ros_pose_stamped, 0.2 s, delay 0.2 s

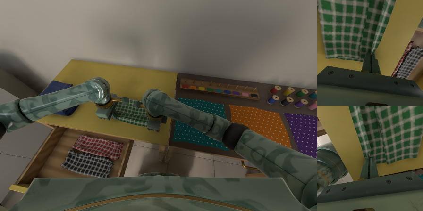R 375 10 773, 0 1 -100, 98 -21 0, 2. L 426 219 773, 0 0 -100, -98 21 0, 2. Base. Head 0 58. Camera 155 0 1306, 53 0 -85, 0 -100 0
right_pose: {position: {x: 0.3748, y: 0.0099, z: 0.7732}, orientation: {x: -0.779, y: -0.627, z: -0.005, w: 0.002}}
right_gripper: {position: 0.0019}
left_pose: {position: {x: 0.4264, y: 0.2190, z: 0.7732}, orientation: {x: -0.630, y: 0.777, z: 0.000, w: 0.000}}
left_gripper: {position: 0.0020}
base: {forward: 0.0000, left: 0.0000, turn_left: 0.000}
head: {pan: -0.001, tilt: 1.011}

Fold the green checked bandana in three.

right_pose: {position: {x: 0.3776, y: 0.0092, z: 0.7738}, orientation: {x: -0.779, y: -0.627, z: -0.002, w: -0.002}}
right_gripper: {position: 0.0048}
left_pose: {position: {x: 0.4290, y: 0.2189, z: 0.7748}, orientation: {x: -0.630, y: 0.776, z: 0.000, w: 0.000}}
left_gripper: {position: 0.0010}
base: {forward: 0.0000, left: -0.0001, turn_left: 0.000}
